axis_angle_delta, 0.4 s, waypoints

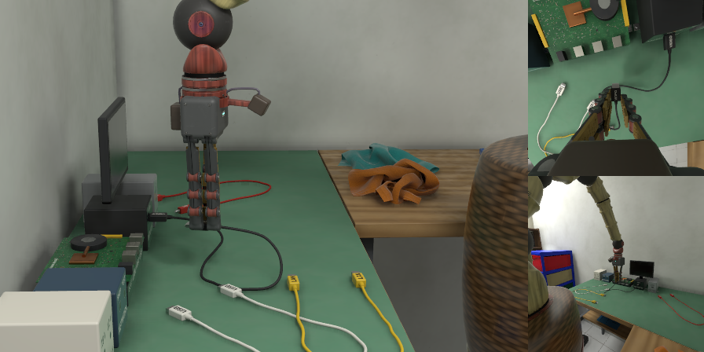R 445 384 92, 0 -1 -100, 57 -82 1, 18. Base. Camera -336 1111 432, 65 -71 -26, -74 -68 0

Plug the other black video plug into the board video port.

position: 2.6 4.3 -2.5; rotation: 0.05 0.01 1.00 11.0; gripper: 0.0
base: 0.0 0.0 0.0
